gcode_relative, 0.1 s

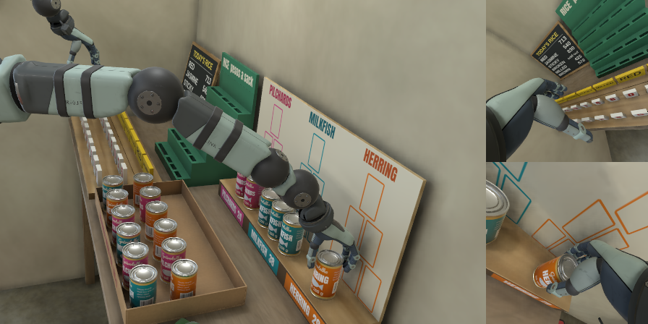R 471 -721 123, 0 -1 -100, 78 -63 0, 59, tips 13 4 105, 18 75 106, 3 75 106, -11 70 102. L 538 176 307, 0 0 -100, -100 0 0, 81, tips 13 10 103, 18 -89 104, 3 -89 105, -11 -90 102. Base. Camera -260 -990 669, 75 52 -42, 61 -79 11

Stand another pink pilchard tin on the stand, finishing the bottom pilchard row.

T1 G91 G1 X0.0 Y0.1 Z0.5 A0.0 B0.0 C0.0 S64.4
